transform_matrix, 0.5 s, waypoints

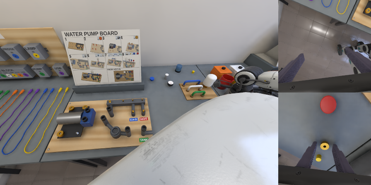R 74 -546 22, -28 0 -96, 0 -100 0, 48. L 330 430 270, 0 0 -100, 0 -100 0, 128. Base. Head -34 49. Camera 135 -44 510, 54 -37 -76, -56 -83 0
right matrix: 0.961 0.000 -0.278 0.074 -0.002 -1.000 -0.004 -0.546 -0.278 0.004 -0.961 0.022; gripper: 0.048
left matrix: 1.000 0.000 0.001 0.330 0.000 -1.000 -0.001 0.430 0.001 0.001 -1.000 0.270; gripper: 0.128
base: 0.000 0.000 0.000
head: -0.595 0.856

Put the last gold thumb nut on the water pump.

right matrix: 0.962 0.000 -0.273 0.074 -0.002 -1.000 -0.005 -0.546 -0.273 0.006 -0.962 0.018; gripper: 0.013
